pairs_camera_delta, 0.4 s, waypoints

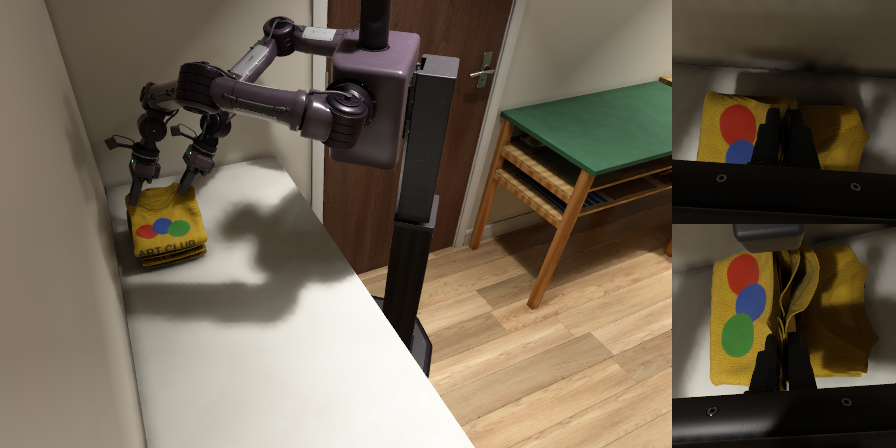R -433 -96 1369, -50 85 16, -43 -41 80, 7. L -550 -64 1323, -35 90 27, -43 -41 80, 8. Base. Camera 1753, 3 -78 -62

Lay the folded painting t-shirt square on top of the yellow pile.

R: position x=-8 y=+6 z=+27 rotation rx=-0.4 ry=+0.1 rz=+0.0 grip=-1 | L: position x=-8 y=+5 z=+26 rotation rx=-0.6 ry=+0.0 rz=+0.0 grip=-2
